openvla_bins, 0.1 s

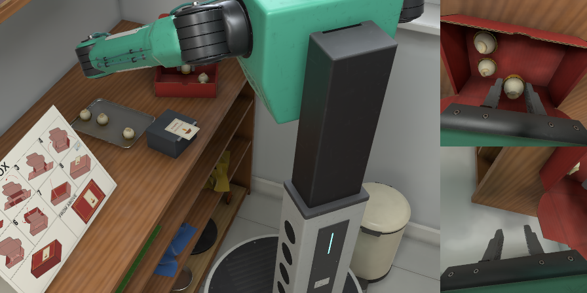R 88 -379 1876, -35 1 93, -90 28 -34, 38. L -119 -279 1899, 1 51 86, -100 -3 3, 40. Base. Camera 1999, -1 -72 -69

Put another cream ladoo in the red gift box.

128 128 128 128 128 128 89 128 135 136 128 128 128 91 128 128 128
